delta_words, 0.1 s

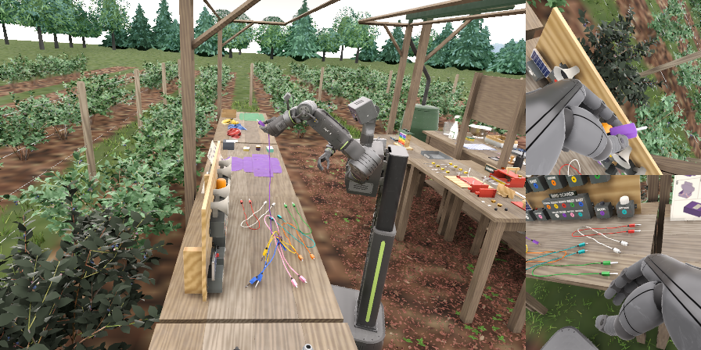R 446 719 2106, 16 66 -74, -98 17 -6, 21, tips 12 23 105, 18 56 105, 3 57 105, -10 57 102, -23 58 92. L 16 297 1368, -56 18 81, 56 -64 53, 2, tips 12 -29 104, 14 -49 106, 5 -38 52, -8 -36 47, -18 -35 43. Base. Camera 1739, 2 35 94, 100 -5 0

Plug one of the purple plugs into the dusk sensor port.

R right 0 tipaway 0 open 1t500500500i500500500m500500500r500500500l500500500 L right 5 up 85 near 12 tipaway 10 ccw 9 tipleft 2 close 2t505479492i503521491m500500500r500501499l500500500 B500500500
